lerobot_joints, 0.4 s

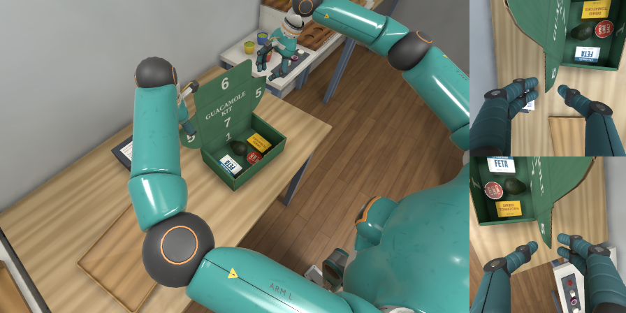R joints 107 51 -61 62 -90 87 -144, 669 -173 1070, 27 19 -94, 96 -5 26, 30, tips 0 -24 145, 12 23 147, -12 22 146. L joints 114 55 -77 63 -78 79 -144, 669 176 1072, 28 -21 -94, -96 -6 -28, 30, tips 0 25 145, 12 -23 146, -12 -23 146. Torso joints 443. Base. Camera 240 357 1564, 42 -37 -83, -67 -74 -1
{"right_j1.pos": 107.0, "right_j2.pos": 50.9, "right_j3.pos": -61.1, "right_j4.pos": 61.5, "right_j5.pos": -89.6, "right_j6.pos": 87.4, "right_j7.pos": -143.6, "right_grip.pos": 24, "right_thumb_x.pos": 0.0, "right_thumb_y.pos": -24.3, "right_thumb_z.pos": 145.5, "right_index_x.pos": 11.5, "right_index_y.pos": 22.8, "right_index_z.pos": 146.8, "right_middle_x.pos": -11.5, "right_middle_y.pos": 22.5, "right_middle_z.pos": 146.3, "left_j1.pos": 113.7, "left_j2.pos": 54.7, "left_j3.pos": -76.7, "left_j4.pos": 63.2, "left_j5.pos": -78.0, "left_j6.pos": 78.7, "left_j7.pos": -143.9, "left_grip.pos": 24, "left_thumb_x.pos": 0.0, "left_thumb_y.pos": 24.5, "left_thumb_z.pos": 145.3, "left_index_x.pos": 11.5, "left_index_y.pos": -22.8, "left_index_z.pos": 146.2, "left_middle_x.pos": -11.5, "left_middle_y.pos": -22.8, "left_middle_z.pos": 146.4, "t1.pos": 443.3, "forward.pos": 0.0, "left.pos": 0.0, "turn_left.pos": 0.0}

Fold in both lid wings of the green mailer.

{"right_j1.pos": 105.0, "right_j2.pos": 49.4, "right_j3.pos": -61.9, "right_j4.pos": 60.8, "right_j5.pos": -90.8, "right_j6.pos": 84.7, "right_j7.pos": -143.4, "right_grip.pos": 24, "right_thumb_x.pos": 0.0, "right_thumb_y.pos": -24.5, "right_thumb_z.pos": 145.6, "right_index_x.pos": 11.5, "right_index_y.pos": 22.7, "right_index_z.pos": 146.8, "right_middle_x.pos": -11.5, "right_middle_y.pos": 22.7, "right_middle_z.pos": 146.3, "left_j1.pos": 111.5, "left_j2.pos": 53.1, "left_j3.pos": -77.1, "left_j4.pos": 62.3, "left_j5.pos": -79.2, "left_j6.pos": 76.2, "left_j7.pos": -144.0, "left_grip.pos": 24, "left_thumb_x.pos": 0.0, "left_thumb_y.pos": 24.6, "left_thumb_z.pos": 145.2, "left_index_x.pos": 11.5, "left_index_y.pos": -22.5, "left_index_z.pos": 146.1, "left_middle_x.pos": -11.5, "left_middle_y.pos": -23.1, "left_middle_z.pos": 147.1, "t1.pos": 443.2, "forward.pos": 0.0, "left.pos": 0.0, "turn_left.pos": 0.0}
